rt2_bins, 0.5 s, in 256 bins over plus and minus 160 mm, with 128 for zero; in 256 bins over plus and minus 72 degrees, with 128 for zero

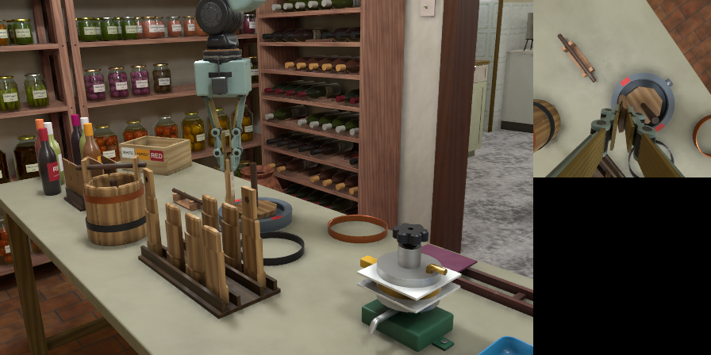R 977 233 932, 0 0 -100, -87 -50 0, 11. Base. Camera 173 1146 1243, 58 -77 -28, -80 -59 -4

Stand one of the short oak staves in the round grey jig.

0 127 128 117 127 129 128 205 128 128 128
